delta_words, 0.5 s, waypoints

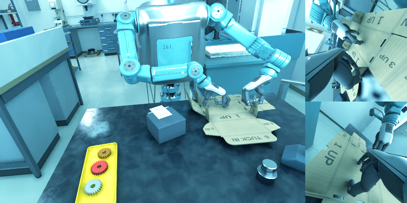R 269 470 759, 1 100 0, 98 -1 -21, 38, tips 14 12 112, 15 86 114, 6 43 75. L 406 438 687, 2 91 -41, 100 0 4, 0, tips 17 -36 106, 19 -51 108, 6 -43 72. Base. Camera 477, -4 48 88, 100 8 0

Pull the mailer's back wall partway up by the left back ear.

R left 2 down 14 tipleft 2 open 6t500498501i499508503m500500500 L up 2 away 13 tipnear 20 tipright 1 open 1t502485492i503515489m500500494 B500500500
